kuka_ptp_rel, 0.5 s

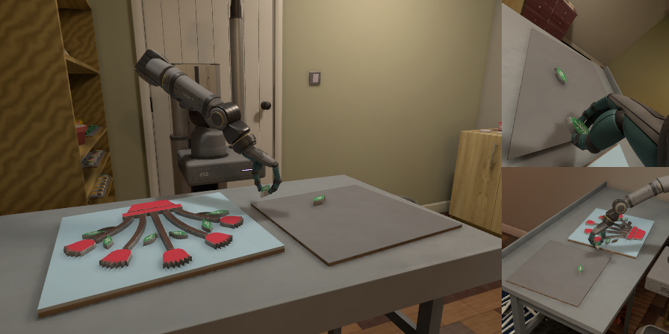R joints 65 53 74 118 -50 25 -16, 478 63 74, 0 0 -100, 68 73 0, 18, tips 13 24 104, 18 54 105, 3 55 105. Torso joints 523. Base. Camera 1211 -233 329, -92 32 -24, 33 94 -2

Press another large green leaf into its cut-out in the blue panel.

PTP_REL {A1 3.44, A2 -16.71, A3 -7.31, A4 7.31, A5 3.76, A6 -12.05, A7 16.58}
GRIP(14.6)
